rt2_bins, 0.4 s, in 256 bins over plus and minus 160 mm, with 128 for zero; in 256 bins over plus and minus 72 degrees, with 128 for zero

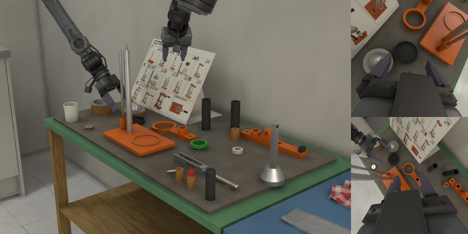R 460 -82 1085, 26 52 -81, 89 -45 0, 52. L 401 181 856, 27 -58 -77, -91 -42 0, 94. Base. Camera -576 -1463 1467, 57 75 -33, 80 -61 -1

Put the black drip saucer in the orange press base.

0 187 82 84 133 126 100 114 151 131 133 128 128 76 0 128 128 128
